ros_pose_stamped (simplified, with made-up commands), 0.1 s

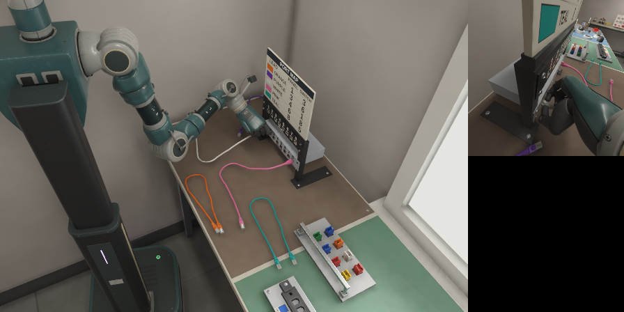R 212 -612 891, 13 -44 -89, -93 -37 5, 2, tips 18 35 106, 19 58 108, 6 46 62, -10 44 56, -22 42 51. Base. Camera -835 -306 1908, 67 -12 -73, -18 -98 0
pose: {position: {x: 0.2122, y: -0.6123, z: 0.8907}, orientation: {x: 0.807, y: -0.541, z: 0.181, w: 0.153}}
gripper: {position: 0.0025}
thumb: {thumb_x: 0.0179, thumb_y: 0.0346, thumb_z: 0.1065}
index: {index_x: 0.0186, index_y: 0.0585, index_z: 0.1083}
middle: {middle_x: 0.0060, middle_y: 0.0457, middle_z: 0.0620}
ring: {ring_x: -0.0099, ring_y: 0.0437, ring_z: 0.0558}
little: {little_x: -0.0223, little_y: 0.0424, little_z: 0.0509}
base: {forward: 0.0000, left: 0.0000, turn_left: 0.000}

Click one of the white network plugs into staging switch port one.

pose: {position: {x: 0.2113, y: -0.6103, z: 0.8907}, orientation: {x: 0.807, y: -0.541, z: 0.180, w: 0.153}}
gripper: {position: 0.0043}
thumb: {thumb_x: 0.0174, thumb_y: 0.0339, thumb_z: 0.1064}
index: {index_x: 0.0185, index_y: 0.0595, index_z: 0.1083}
middle: {middle_x: 0.0060, middle_y: 0.0457, middle_z: 0.0616}
ring: {ring_x: -0.0100, ring_y: 0.0437, ring_z: 0.0556}
little: {little_x: -0.0217, little_y: 0.0420, little_z: 0.0507}
base: {forward: 0.0000, left: 0.0002, turn_left: 0.000}
